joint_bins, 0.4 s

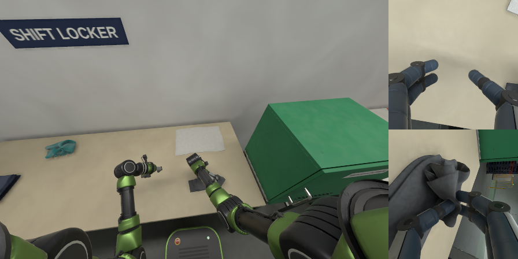R joints -24 14 66 -12 -96 143, 419 -177 843, -43 -76 -49, -24 -43 87, 0, tips 0 -6 141, 12 11 146, -12 10 145. L joints 12 -8 116 43 -92 93, 472 219 952, 26 1 -97, 20 -98 5, 45, tips 0 32 146, 12 -30 147, -12 -31 147. Torso joints 727. Base. Head -5 48. Camera 112 -6 1732, 67 -6 -74, -9 -100 0

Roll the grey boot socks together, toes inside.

128 124 137 134 133 124 0 128 122 132 128 133 131 128 133 131 128 128 128 128 128 128 92 128 128 128 128 128 128 128 128 128 128 128 128 128 128 128
